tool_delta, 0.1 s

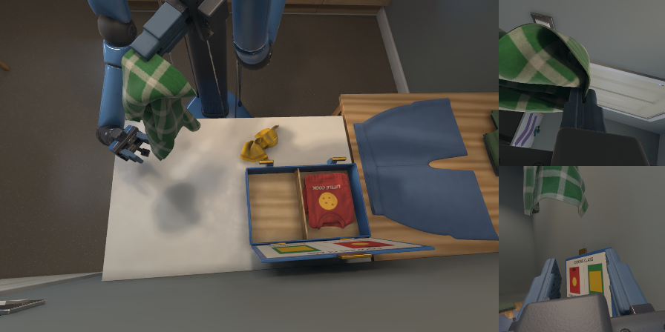R -240 662 259, 72 -55 -43, -52 -1 -85, 50. L -115 277 250, -62 22 -75, -14 -98 -16, 3. Base. Camera 947, 7 95 31, 100 -7 0

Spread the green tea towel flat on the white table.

R506507519496508497500 L500510507498508498498 B500500500
